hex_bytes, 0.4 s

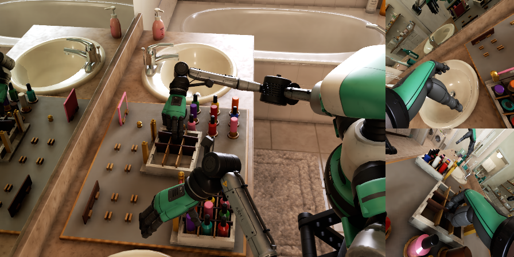R -54 907 1059, -6 96 -27, -12 -28 -95, 0, tips 16 41 123, 24 53 125, 6 53 125, -10 43 56, -22 42 51. L -52 766 586, 0 100 0, 100 0 5, 96, tips 15 12 123, 21 -106 124, 4 -106 125, -13 -107 122, -28 -104 102. Base. Camera 972, 0 64 77, 100 1 0

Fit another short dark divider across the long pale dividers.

7F67F084A7C286983CFFF800800800800800800800800800800800800800800800800800800800800800000800800800800800800800800800800800800800800800800800800
